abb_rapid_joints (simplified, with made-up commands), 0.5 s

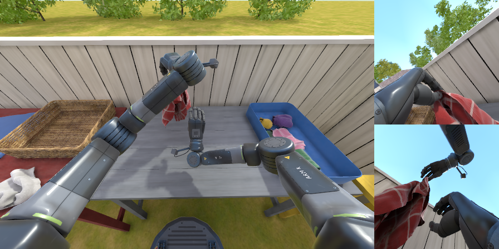R joints 67 15 -112 82 -63 -98 121, 576 -24 979, 100 3 3, -3 0 100, 26, tips 15 27 124, 21 68 126, 4 67 125, -12 68 121, -28 70 110. L joints 75 2 -51 84 -14 -102 58, 641 62 1149, 54 25 -80, -73 -34 -60, 0, tips 14 -40 125, 22 -52 126, 8 -49 126, -12 -47 122, -28 -49 109. Torso joints 291. Base. Head 0 43. Camera 97 0 1384, 70 0 -71, 0 -100 0
T_ROB_R: MoveAbsJ [67.1,15.5,-111.7,82.0,-63.4,-98.4,121.5], v10, fine, tool0;
T_ROB_R: g_MoveTo 25.6;
T_ROB_R: Set_thumb [15.3,26.7,124.2];
T_ROB_R: Set_index [20.6,67.6,125.8];
T_ROB_R: Set_middle [3.9,67.1,125.1];
T_ROB_R: Set_ring [-12.3,68.0,121.5];
T_ROB_R: Set_little [-27.9,69.8,109.5];
T_ROB_L: MoveAbsJ [74.8,2.3,-51.0,84.4,-13.5,-101.6,57.7], v10, fine, tool0;
T_ROB_L: g_MoveTo 0.0;
T_ROB_L: Set_thumb [14.5,-39.6,125.1];
T_ROB_L: Set_index [22.1,-51.5,126.0];
T_ROB_L: Set_middle [7.8,-48.6,125.8];
T_ROB_L: Set_ring [-12.4,-46.6,121.8];
T_ROB_L: Set_little [-27.8,-48.7,109.3];
Set_torso [291.0];
Set_base [0.0,0.0,0.0];
Set_head [0.0,43.0];

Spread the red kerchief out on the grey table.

T_ROB_R: MoveAbsJ [66.7,12.8,-110.5,76.0,-63.1,-96.1,124.3], v50, fine, tool0;
T_ROB_R: g_MoveTo 25.5;
T_ROB_R: Set_thumb [15.4,26.1,123.9];
T_ROB_R: Set_index [20.6,67.7,125.8];
T_ROB_R: Set_middle [3.9,67.6,125.1];
T_ROB_R: Set_ring [-12.4,67.9,121.5];
T_ROB_R: Set_little [-27.8,69.6,109.5];
T_ROB_L: g_MoveTo 0.4;
T_ROB_L: Set_thumb [20.3,-76.2,105.6];
T_ROB_L: Set_index [18.6,-29.2,114.9];
T_ROB_L: Set_middle [4.8,-37.6,119.7];
T_ROB_L: Set_ring [-12.4,-47.4,121.8];
T_ROB_L: Set_little [-27.7,-48.7,109.3];
Set_base [0.0,-0.1,0.0];
